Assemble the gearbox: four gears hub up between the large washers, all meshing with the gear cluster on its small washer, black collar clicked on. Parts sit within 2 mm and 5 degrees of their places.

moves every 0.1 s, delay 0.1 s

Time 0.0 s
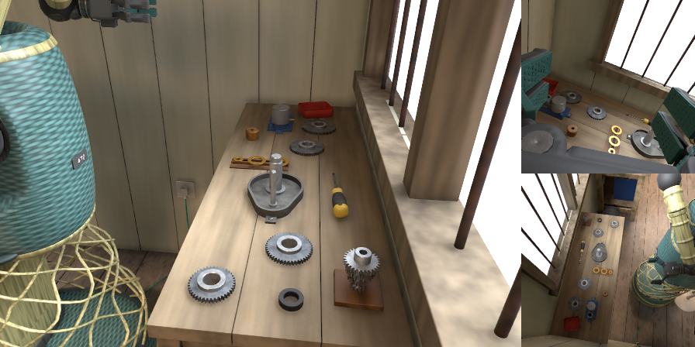C529 R433533531600507507507497400112e418465434

hold
B500500494
B500500479
B500500461
B500500449
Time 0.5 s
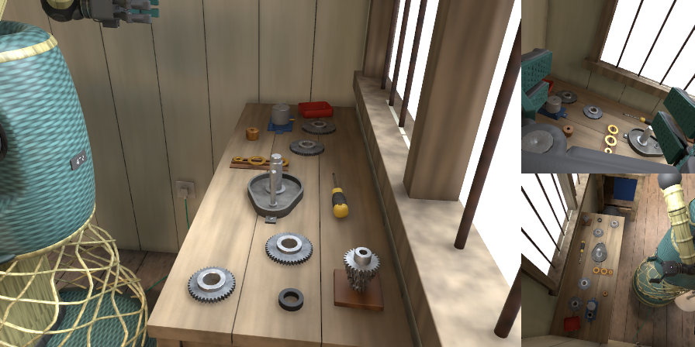C529 R435533527600507503503497400112e417465432

R500500499 B500500448
B500500457
B500500473
hold
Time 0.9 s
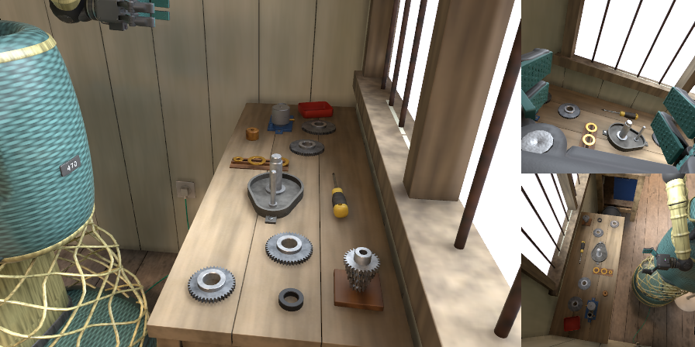C529 R442533515599507490490497401112e411465422

R500500501
hold
hold
hold
hold
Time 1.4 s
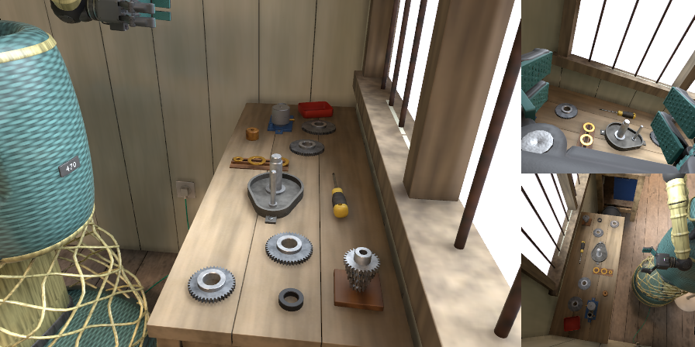C529 R443533513599507488488497401112e410465421

R503503501499500501500
R507508501498499503500e500500500
R512513501498499505500e498499499
R516518502497499507500e498499498
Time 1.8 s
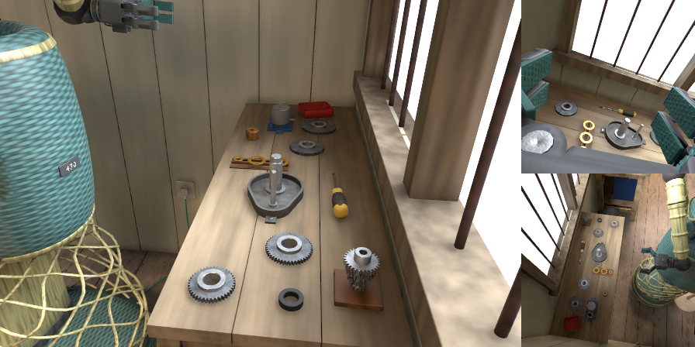C529 R445536513599509489489495401112e410465421

R521523502496498510500e498499498
R524527501496498512500e498498497
R527531499496497513500e498498497
R529534498496497514500e498498496
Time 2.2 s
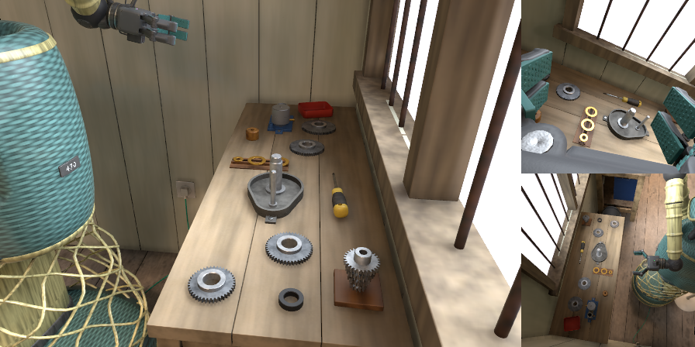C529 R455546514597524490493488401112e409464421

R529535496497497515500e498498495
R529535495499496516500e497498494
R529534493500496516500e497498493
R528532492501496516500e497498493
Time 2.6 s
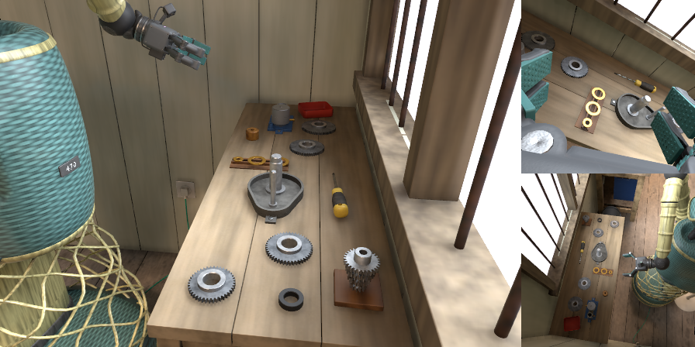C529 R468562512590544493500484401112e408464421

R527529491502496515500e497498493
R525525491503496513500e497498494
R523521491504496512500e497498494
R520518491504496511500e497498494
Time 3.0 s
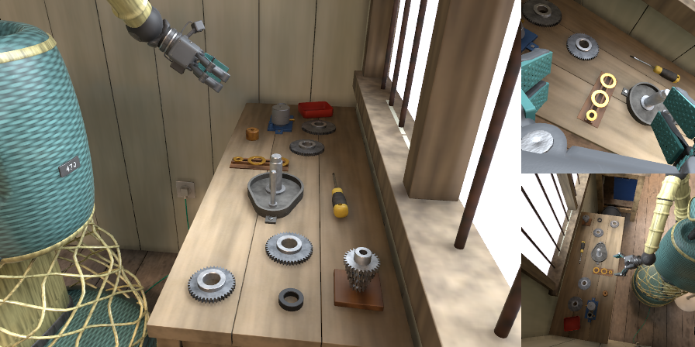C529 R479574508579562500509488401112e407463419

R518514492504496509500e498498495
R516510493504497507500e498498496
R513507494504498505500e498499497
R509504495504498504500e498499497
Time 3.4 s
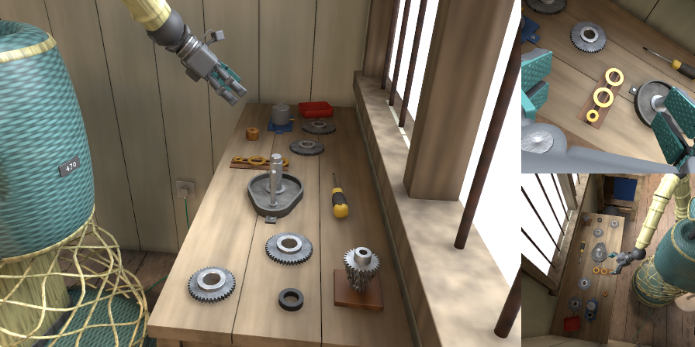C529 R486580505571570507514495401112e406462417

R506502496e498499498
R503501498501499501500e499500499
hold
hold
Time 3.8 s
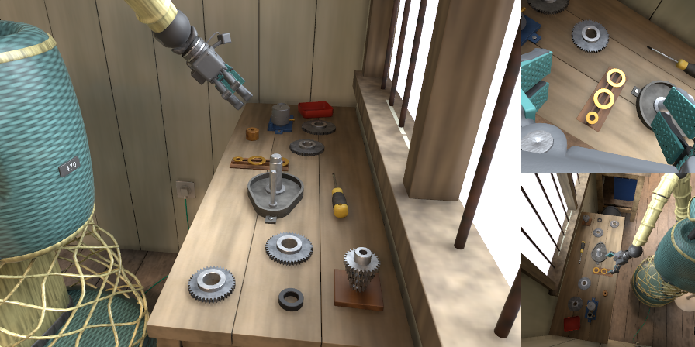C529 R489581503568573511517500401112e405462416

R506507499500498500500e516508491
R513516498500496499500e533518481
R522527496501493499500e539523483
R528534495501491499460e539526488
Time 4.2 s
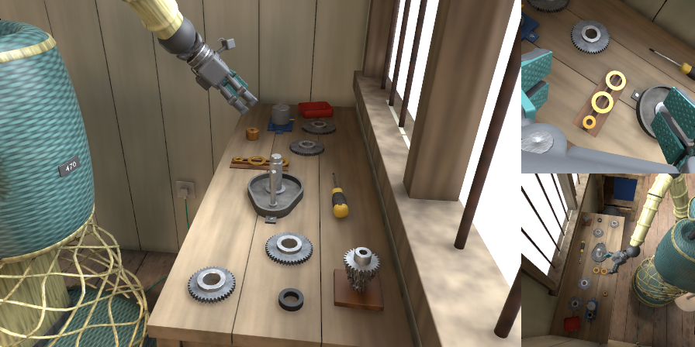C529 R493586502568572514521500402112e412466412

R531538496500489498460
R533541495500489498460
R532541494501489499468
R529537494501490499500
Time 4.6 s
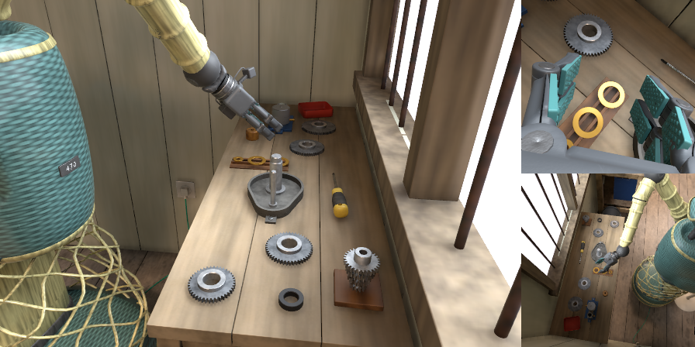C529 R505600500566571524534500406068e429478406

R522527496501492498500
R514517498501495499500
R507508498500497499500
hold
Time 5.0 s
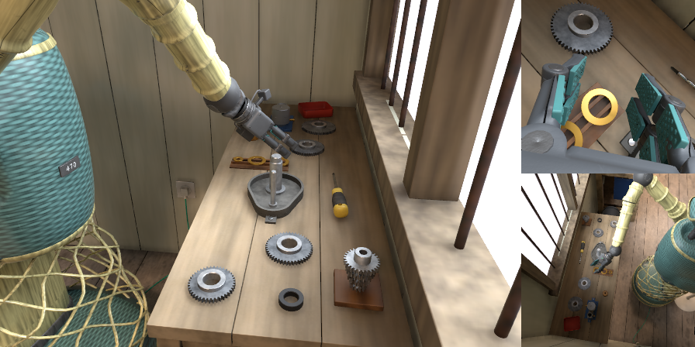C529 R516613498564570533545500411057e442492398

R500500500500500500500
hold
hold
R499506501
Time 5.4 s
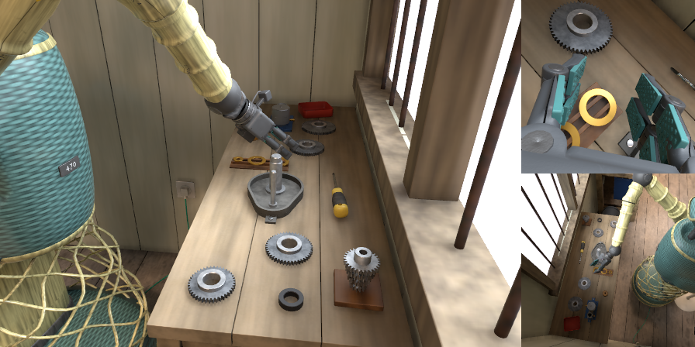C529 R516614498564570533546500411057e443493398

R499513502
R500516501e510512501
R500513501
R499507500
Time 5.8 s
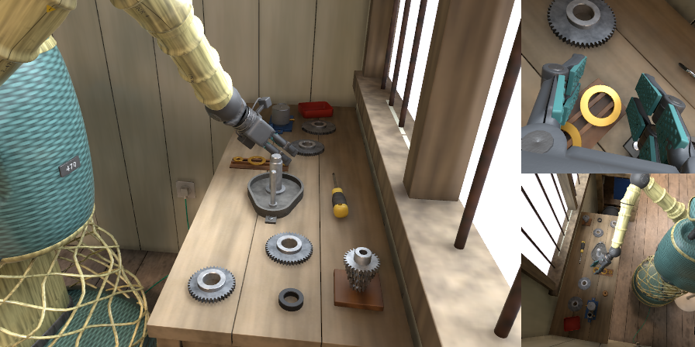C529 R516618499564570533546500411057e446496398

R500503500
hold
hold
R500499500500500500481
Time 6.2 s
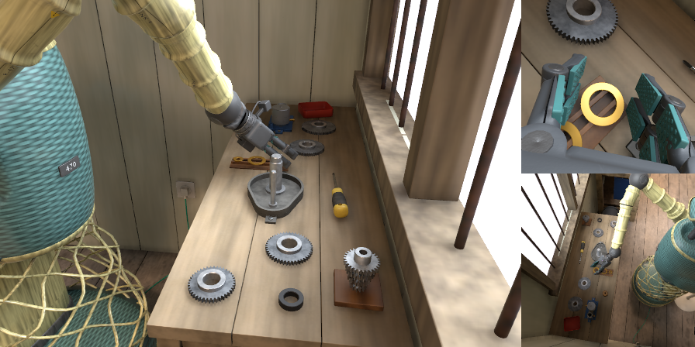C529 R516620499564570533546500411057e447498398

hold
hold
hold
R500498500
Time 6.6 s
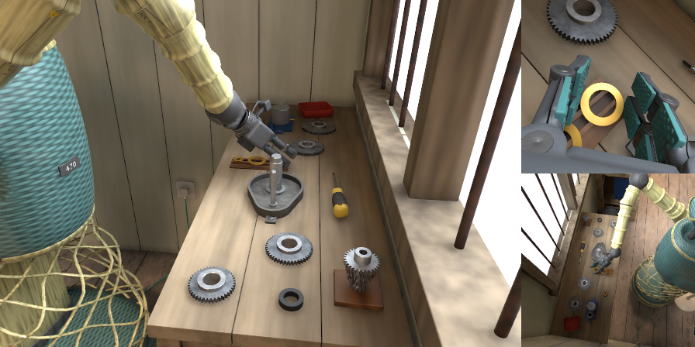C529 R516620499564570533546500411048e447498398

R500491500
R499480498500501500500
R499467492500502500500
R498459486500504500500e465463501
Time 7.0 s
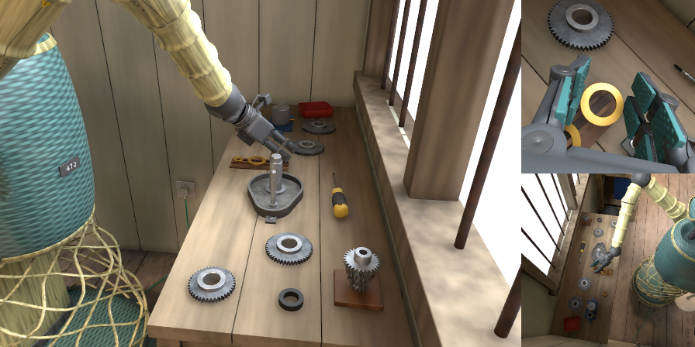C529 R515614498564570532545500411048e444495398

R497458475500507500500
R496462465499510500500
R496469456500513500500
R495478452500514500500e468477486
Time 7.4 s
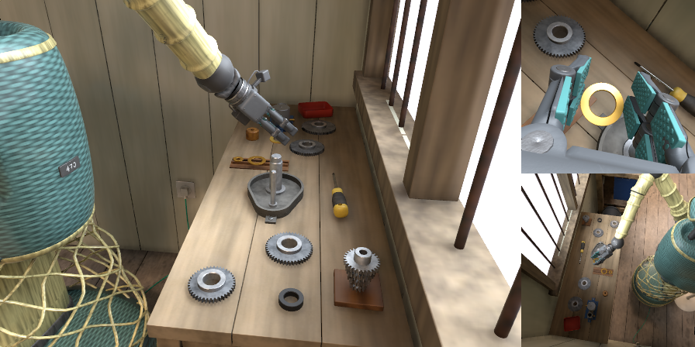C529 R514597485568569525534500406048e428479396

R496487453499514501500e474482488
R497493459499513501500e482489488
R498503472500509500500e494497492
R499510484500505500500e503503495
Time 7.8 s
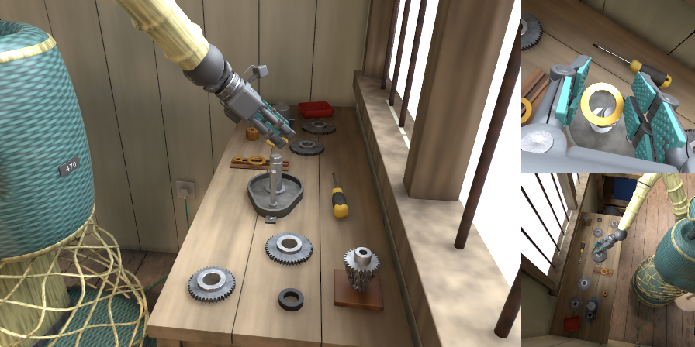C529 R512591466571570511516500401048e417472389

R499509494
R500503498
hold
hold
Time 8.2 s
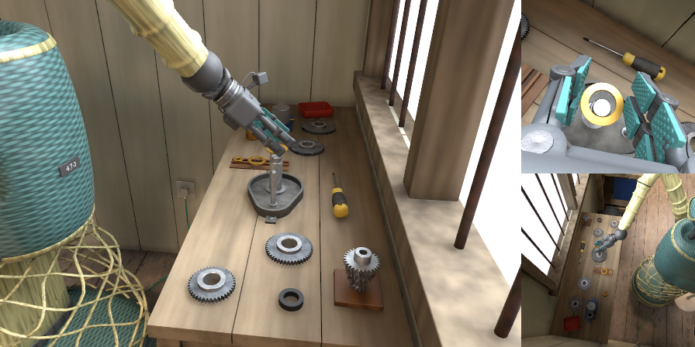C529 R512594464571570509513500401048e418473387

R499506500
R498510499499500500500
R499512499
R500512500
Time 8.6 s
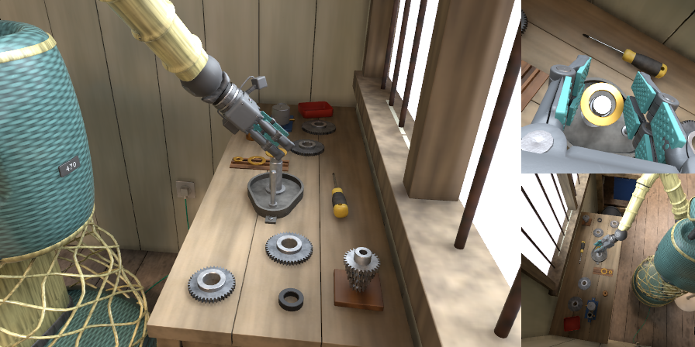C529 R511597463571570509513500401048e419474387

R500513500
R500515500
R500522500
R500529500
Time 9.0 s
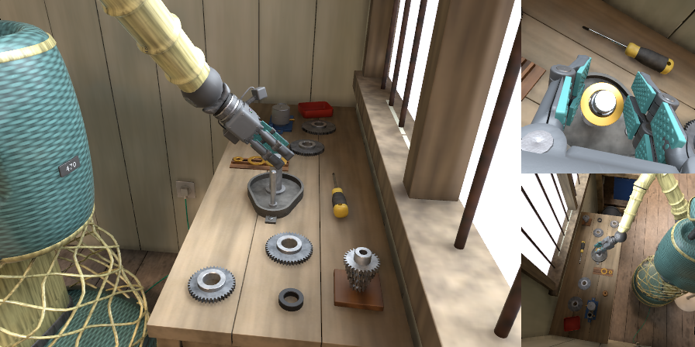C529 R511602463571570509513499401048e424478386

R500533500e525523497
R499532500e523522499
R499524501e517518499
R500515501e511512499
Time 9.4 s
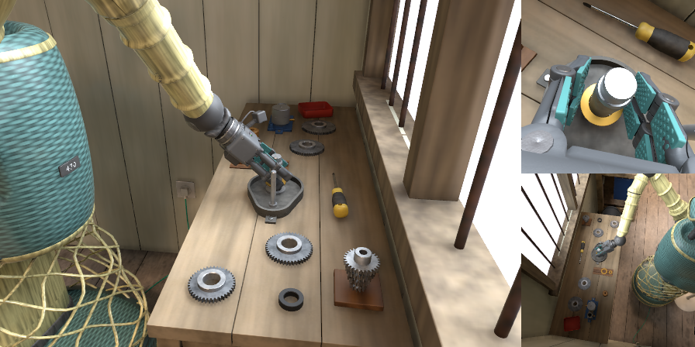C529 R511617463571570509513499401048e435487385

R499506500e505505499
R499501500500500500510e502501499
R500500500
hold
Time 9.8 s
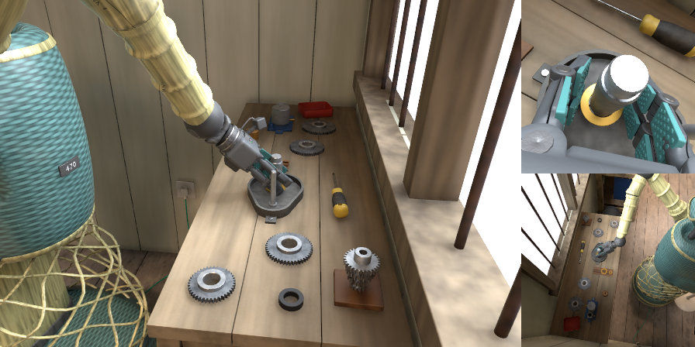C529 R511620463571570509513499401052e438490384

hold
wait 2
R500492500
R500482500
R499469501e476476503
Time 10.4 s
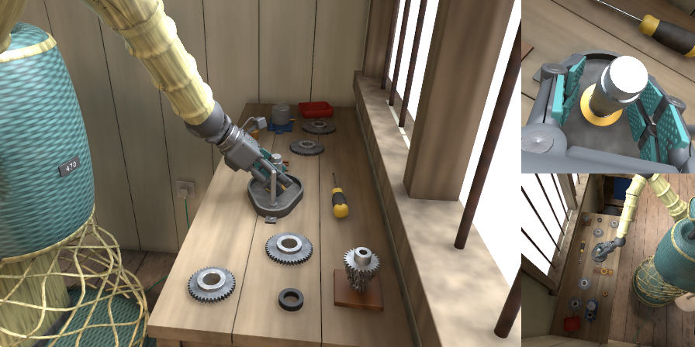C529 R511619463571570509513499401058e437489384

R499459501e468469505
R498453503500499500500e463467507
R496454506e463468510
R492465513e470475514
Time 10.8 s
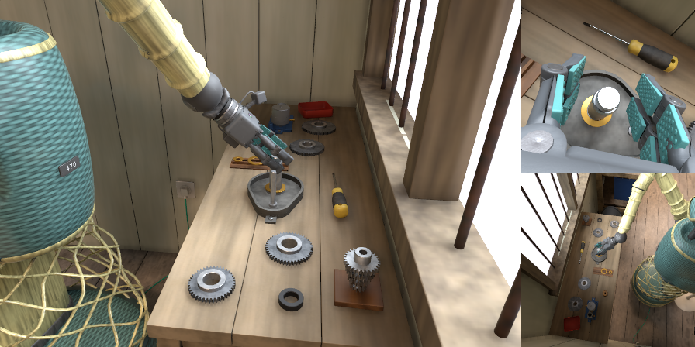C529 R511602464571570509514500401058e424477386

R488478521500499500479e481484517
R483494529500498501500
R478507534500498501500
R476518537500498500500
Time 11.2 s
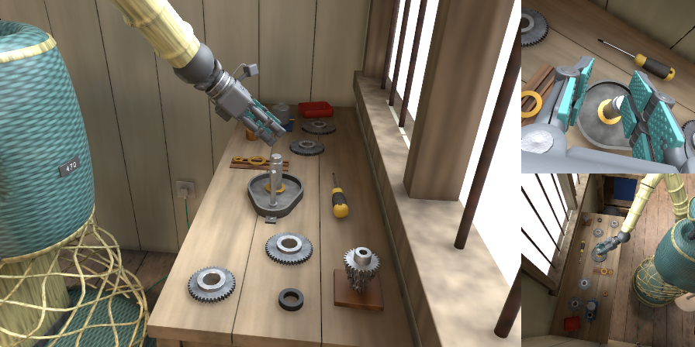C529 R506592472570570511515500401037e415470393

R477525536499498500500
R477529536500498501500
R477528536500497501500e520513531
R479528533500497501500e518513532
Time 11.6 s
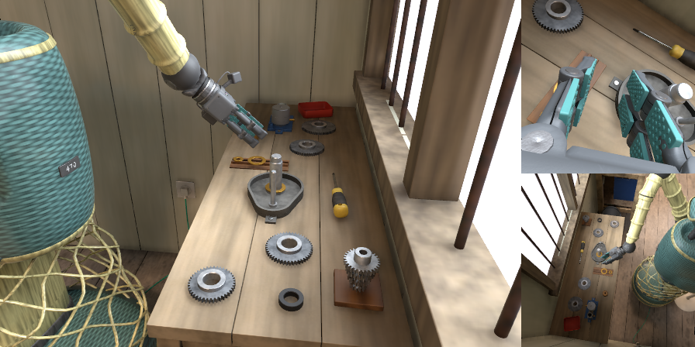C529 R495602488570571512518499402037e423473406

R482526529
R487521520
R492516511500499501500
R496508504
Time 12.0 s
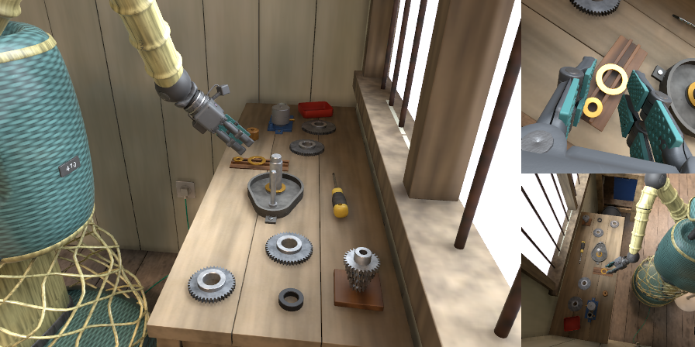C529 R488613501569571513520499402037e430479418

R499502501
hold
hold
hold
R501505501
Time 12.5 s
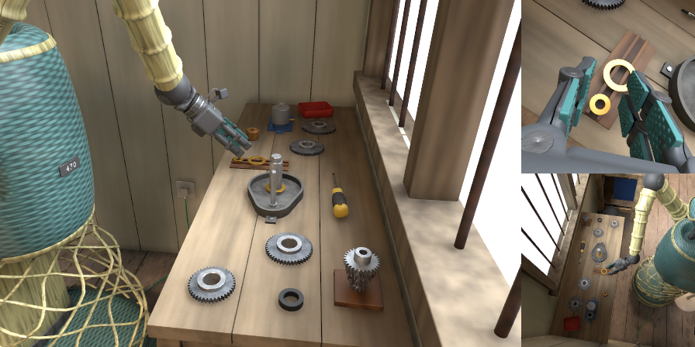C529 R487615502568572514521499402037e432480419

R501510501
R501512501
R500510500
hold
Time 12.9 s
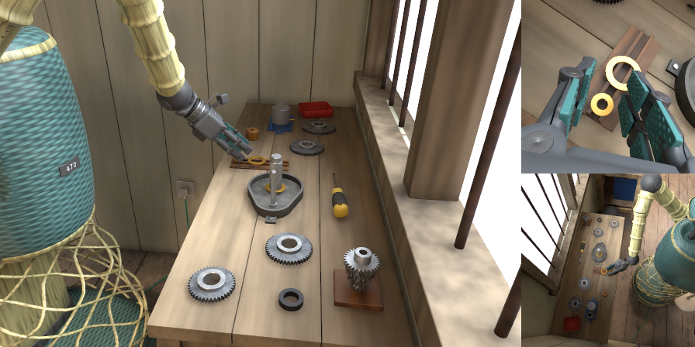C529 R487619502568572514521499402037e434483420

R500502500
hold
R500500500500500500479
hold
hold
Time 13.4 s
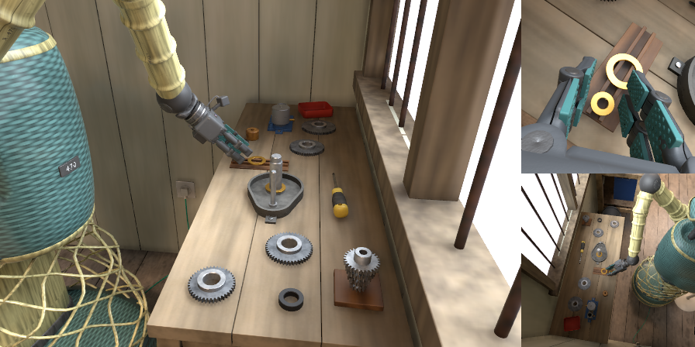C529 R487620502568572514521499402037e436484420

hold
hold
hold
R500496500
R500487499e490490497
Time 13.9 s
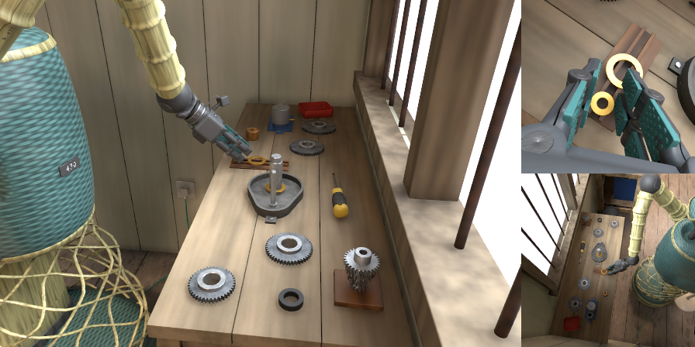C529 R487620502568572514521499402026e436484420

R502476493e482483489
R506466484e475477477
R511464473e473477468
R515467464e474480462
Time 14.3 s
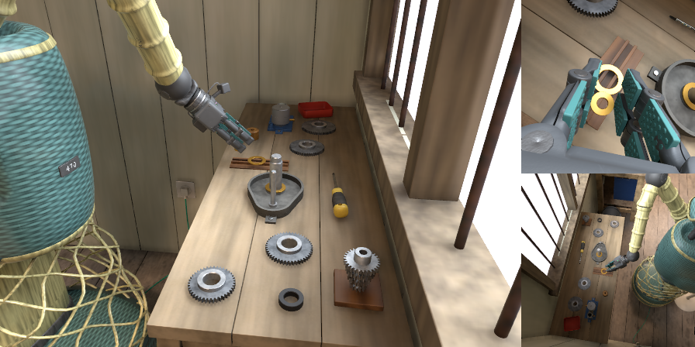C529 R489608497568572514521499402026e428478415

R517473459e478485460
R518479456e480490460
R519483454e481493461
R519484453500500499500e482495463
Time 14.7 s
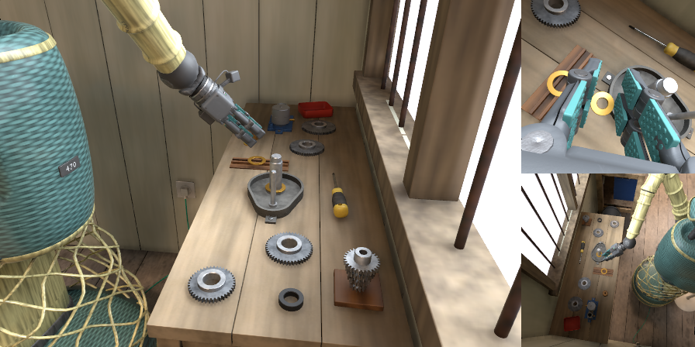C529 R496597479568572515521500402026e418471398

R519486453
R519489453
R519494455
R517501459
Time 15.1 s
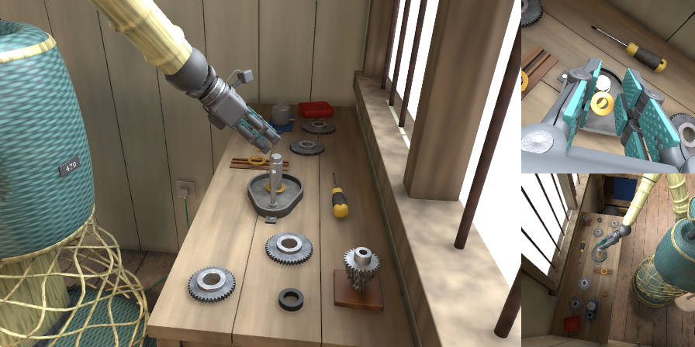C529 R505592458569571515522500402026e411470381

R513508469
R507513483
R503512494
hold
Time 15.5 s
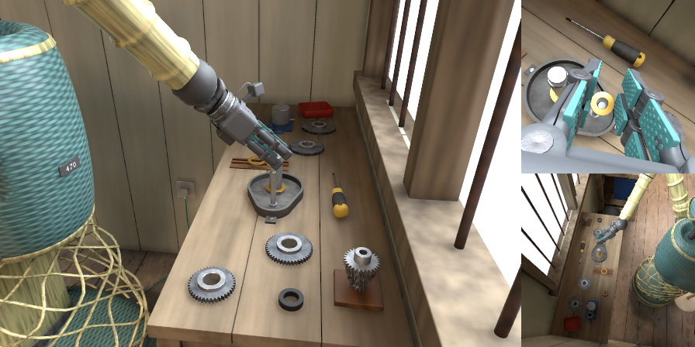C529 R509596447568571515522500402026e411474371

hold
hold
hold
R499504500
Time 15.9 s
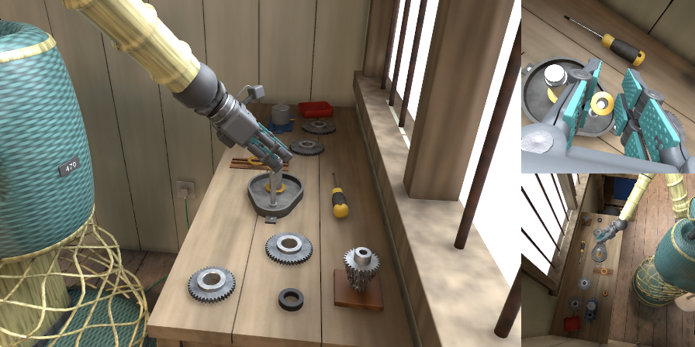C529 R509596446569571515521499402026e412475370

R499508501
R500511501
R501514500e511509498
R500524500
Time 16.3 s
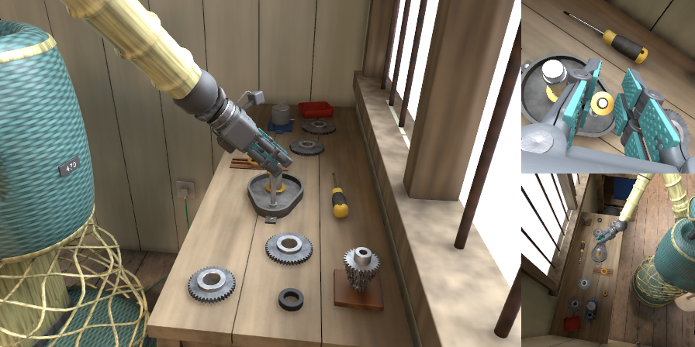C529 R509600447569571515521499402026e415477368

R500532500
R500535500
R500533500
R499524501
